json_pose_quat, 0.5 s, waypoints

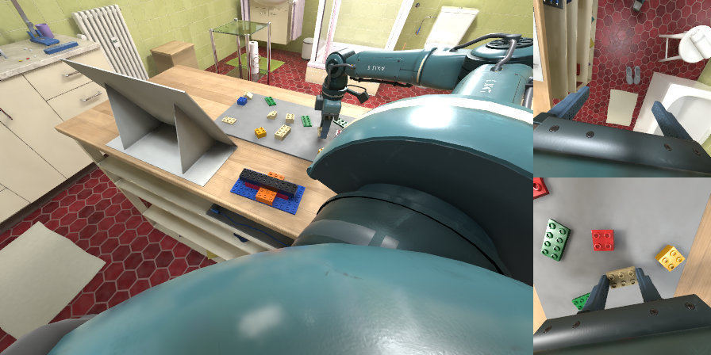R 319 -611 47, 0 0 -100, -54 84 0, 47. L 611 238 317, 0 0 -100, -25 97 0, 110. Base. Head -48 49. Camera 81 -58 462, 44 -48 -76, -74 -67 0
{"right": {"position": [0.319, -0.611, 0.047], "rotation": [0.000, -0.282, 0.959, -0.001], "gripper": 0.047}, "left": {"position": [0.611, 0.238, 0.317], "rotation": [0.002, -0.128, 0.992, 0.000], "gripper": 0.110}, "base": [0.000, 0.000, 0.000], "head": [-0.838, 0.862]}

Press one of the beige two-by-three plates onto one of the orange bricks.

{"right": {"position": [0.319, -0.554, 0.086], "rotation": [0.000, -0.435, 0.900, -0.001], "gripper": 0.037}, "left": {"position": [0.611, 0.239, 0.317]}}
